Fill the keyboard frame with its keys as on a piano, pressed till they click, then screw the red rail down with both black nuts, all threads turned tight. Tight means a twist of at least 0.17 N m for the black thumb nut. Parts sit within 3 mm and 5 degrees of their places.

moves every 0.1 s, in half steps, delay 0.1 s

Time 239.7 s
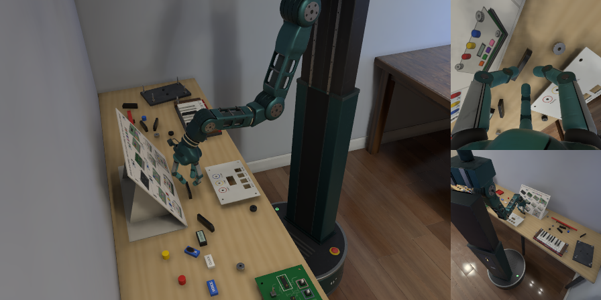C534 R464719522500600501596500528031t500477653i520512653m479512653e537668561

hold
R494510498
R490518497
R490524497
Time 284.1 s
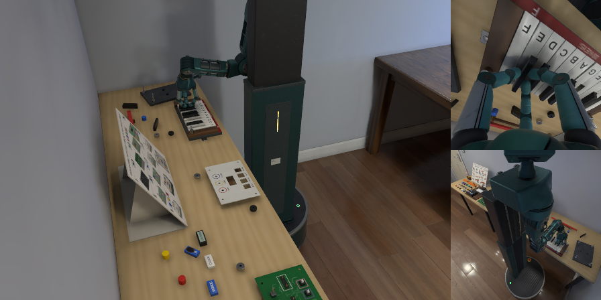C534 R449722668497600502530503405015t500481652i512507651m487507650e519672665

R488472505506500502500i502501500m499500500
R480486511512500501500i503502501m498501501
R478496511513500499500i504502501m497502502
R483500510510500501500m497502502
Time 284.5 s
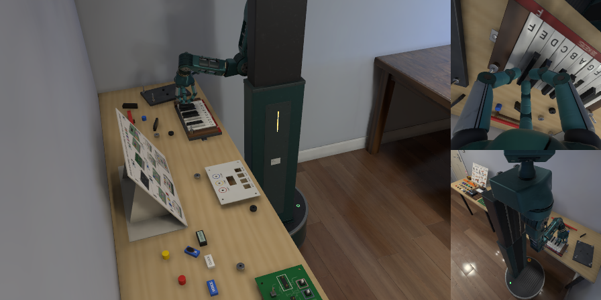C534 R447717669496600507530507405017t500481652i513508651m487508650e517671665

R490506506i502501501
R498510501
R500512500m499501500
R502516501
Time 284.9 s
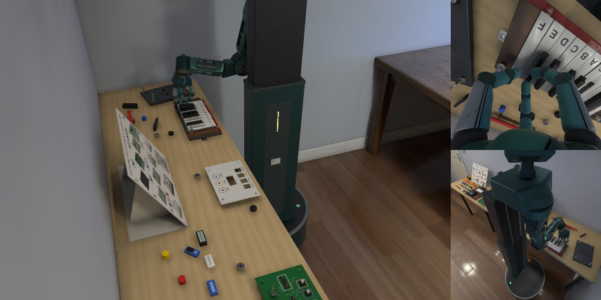C534 R444718670496599511530512405020t500481652i516509652m485509652e515671664

R504520499m497502502
R504522499
R504524499i501501501m496503503
R504526501m495503503
